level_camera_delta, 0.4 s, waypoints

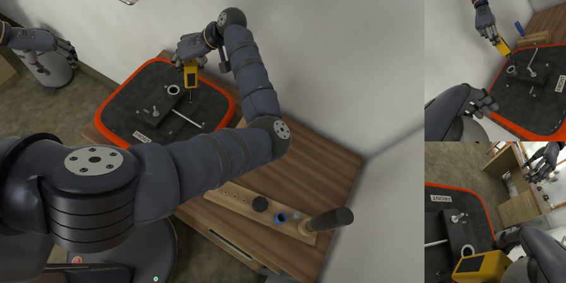R -30 637 558, -1 97 26, -100 1 -6, 36, tips 16 21 124, 24 72 125, 7 73 125, -10 43 56, -22 42 51. L -402 603 507, 9 99 4, -92 10 -37, 61, tips 15 -9 125, 21 -85 126, 4 -85 125, -12 -86 122, -27 -88 109. Base. Camera 902, 5 90 43, 100 -6 0

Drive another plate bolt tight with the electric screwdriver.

R499493499500469500484t510534488i497482495m499484495r500500500l501499501 L499499498500500500500t500500500i500499500m500500500r500500500l500500500 B500500500
